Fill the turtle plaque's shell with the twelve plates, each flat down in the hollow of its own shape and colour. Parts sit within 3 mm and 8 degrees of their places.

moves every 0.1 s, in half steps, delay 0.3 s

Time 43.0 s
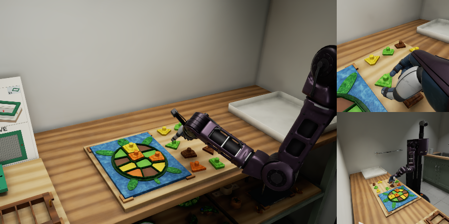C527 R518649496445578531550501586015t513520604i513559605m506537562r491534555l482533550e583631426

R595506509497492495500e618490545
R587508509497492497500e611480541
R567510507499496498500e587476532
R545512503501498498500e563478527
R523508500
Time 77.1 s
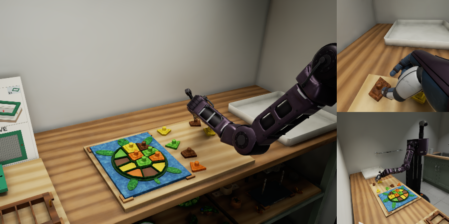C527 R540653545471574561591501542016t513519604i513559605m506536562r491534555l482533550e567621449

hold
hold
hold
R499496498
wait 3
R498510508
R492522519
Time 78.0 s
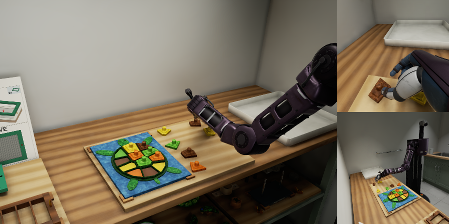C527 R540652545471574561591501542016t513519604i513559605m506536562r491534555l482533550e567621450

R489526522
R490526520t500505500i500495500
R494520515
R495514511i500495500
Rt500504500i500495500
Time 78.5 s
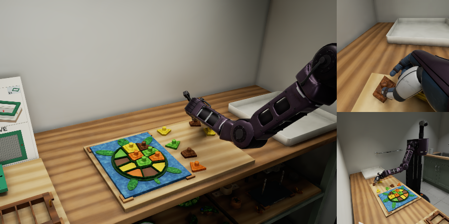C527 R539657549471574561591500542015t513520604i513559605m506536562r491534555l482533550e567619454

Ri500495500
Rt500504500i501494500
Ri500497500
Rt500504499i501495498m500500499l501500499
R501500498501500498500m500500498r500500498l501500498
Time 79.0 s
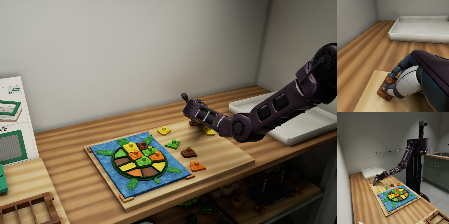C527 R538660552471573561591501542005t513526605i513552606m506536562r491534555l482533550e566616459

Rt500507498i501493498m500500497
R501498498t500506499i501494499r500500498l500500498
R501498498500498500500m500500498r500501498
R502494499500492500500
R502490499500484500500
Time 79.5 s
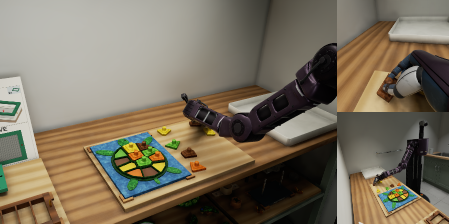C527 R538660552472574561591500542004t513526605i513550606m506536560r491533554l482533548e566616459

R504490499499474502500
R504492501500468500500m500500499r500500499l500501499
R504492501500464500500
R504496501500462500500
R504496501502462501500
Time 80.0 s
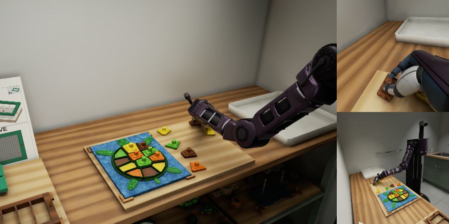C527 R538659552462574556583500555004t513526605i514550606m506536558r492534552l482533547e569619456

R504498501502462501500
R504498501500462500500
R504498501500462500500e564504529
R504498501500462500500
R503498503499462502500
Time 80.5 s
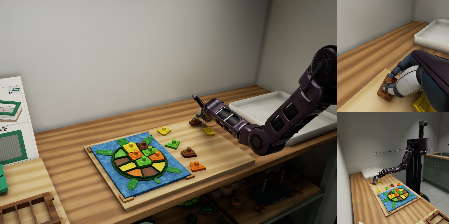C527 R538658552446574540559500581004t513526605i514550606m506536558r492534551l482534546e581624456

R501498502499462502500t501506498
R501498502500462500500
R501500502500460500500
R501502502500462500500
R501502502500464500500
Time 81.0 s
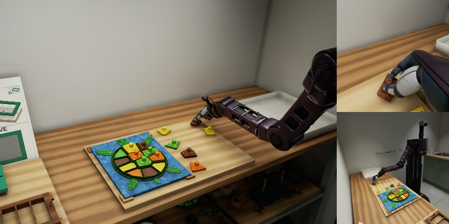C527 R538658552435574519528500596004t513526605i514550606m506536558r492534551l482534546e598624464

R500504500498470499500
R500506500498478501500
R500506500500486500500t501505499i500496499
R501502498500492500500t500502500i500499500
Rt500499500i500501500
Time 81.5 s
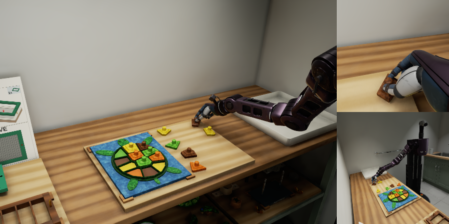C527 R538659552433574497496500600004t513526604i514550606m506536558r492534551l482534546e610613478

Rt500497500i500503500
Rt500495500i500504500
hold
Rt500499500i500504500m500500502r500500502l500500501
Ri500502499l500499502
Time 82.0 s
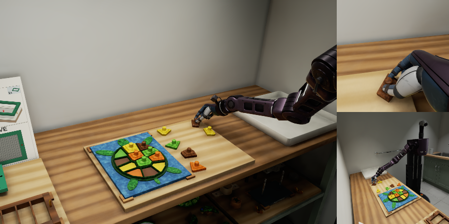C527 R538660553433574494491500600007t513524605i513553606m506536558r492534551l482534546e611609482

Ri499501499m500499503r500499502l501499502
Rm500500502r500500502l501499502
R499496498500502500500t500497500i500503500m500500502
R499486496500506500500r500500502l500500501
R502476494500514500500i500502500l500500501
R502474492500524500500
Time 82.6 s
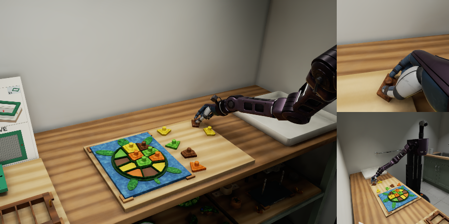C527 R538660553433574494491500600011t513522605i513556605m506536561r492534554l482533549e611609482

R504478493502530501500
R504482493502534499500
R505486491501536498500
R503490490500538500500
R503494490500538500500
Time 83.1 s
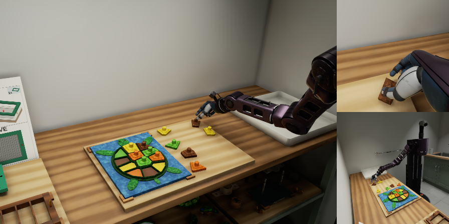C527 R539655552432573505507500600015t513519605i513559605m506536562r492534556l482533550e610616474

R501496488500538500500e451520462
R502498486500536500500e450514464
R500498487500536500500e444510465
R498500487501536498500e443506468
R498500487501536498500
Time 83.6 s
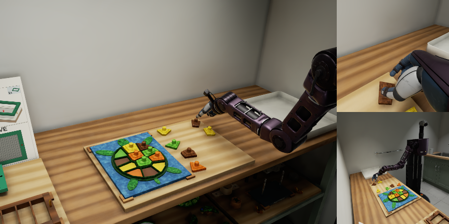C527 R541653551438574527541501591015t513519605i513559605m506536562r492534556l482533550e599625462

R498500485500538500500
R496500484500538500500
R494500486501536498500
R493498488501536498500
R493498488500534500500
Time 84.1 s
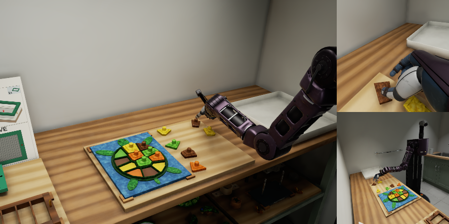C527 R542653549451574546569501572015t513519605i513559605m506536562r492534556l482533550e584626454

R495498488502528501500
R497498491502522501500
R499498496500512500500
R501498498
R501498498
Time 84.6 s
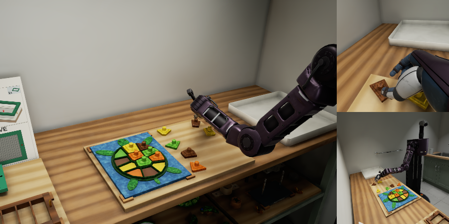C527 R541653546468574560588500547015t513519605i513559605m506536562r492534556l482533550e571623451

hold
R501500498
R496510505
R494520515
R492524521
R492526521t500506500i500495500
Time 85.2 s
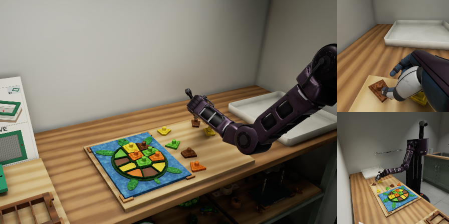C527 R540653546471574561591500542015t513519605i513559605m506536562r492534556l482533550e569622452

R493520517
R495512511t500506500i500495500
Rt500505500i500495500
R500500500t500505500i501495500
Rt500505500i501494500
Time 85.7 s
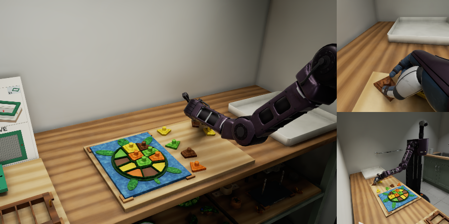C527 R538659551471574561591500542010t513523605i513556605m506536562r492534556l482533550e568618458

Rt500504499i501496499
Rt500505498i500495498m500500498r500500498l500501498
Rl501500498
R501496498m500500497r500500497
R499486496500498500500l500500498
R496472493500496500500
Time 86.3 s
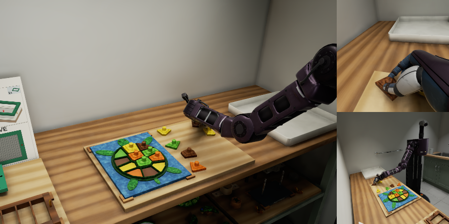C527 R538660552471574561591500542004t513527605i513552606m506536561r492534555l482533550e568617460

R490458485500490500500
R484450476500482500500m500501499r500501499l500501499
R474452467501472498500
R468460459501466498500
R465472456500464500500
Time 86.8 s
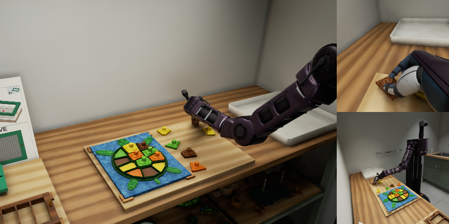C527 R536655550469574560589501546004t513527605i513552605m506536559r492534552l482533547e568618457

R465480456499464502500
R463488456501462502500e528518481
R463496456502462501500e533516489
R463498456500462500500
R463498456500462500500
